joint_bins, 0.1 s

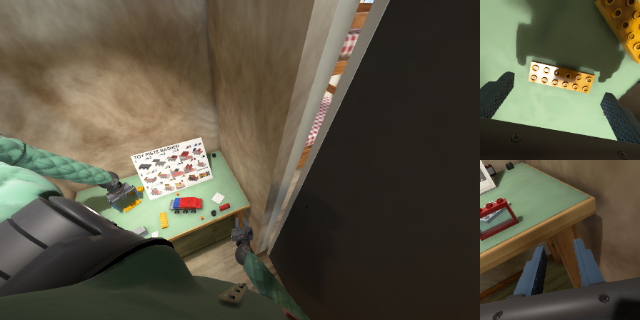R joints 2 13 -64 93 -60 -35 79, 504 210 -7, 82 47 -33, 48 -88 -5, 35. L joints 2 95 -67 91 99 -25 68, 299 858 55, 0 0 -100, 97 -25 0, 110. Torso joints 901. Base. Head 25 45. Camera 130 44 913, 64 29 -71, 42 -91 0

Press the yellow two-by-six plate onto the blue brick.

128 128 128 128 128 128 128 80 128 128 128 128 128 128 128 254 128 128 128 128 128 128
